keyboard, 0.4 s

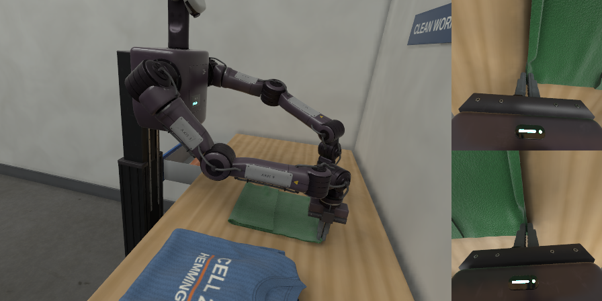R 344 549 726, -1 100 0, 96 1 -30, 4. L 416 549 973, 0 100 0, -96 0 29, 4. Base. Camera 1372, 2 36 93, 100 -7 0

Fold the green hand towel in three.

R> a22 r35 w6 k2 l7 x4 L> a22 r36 w7 k3 l7 x4
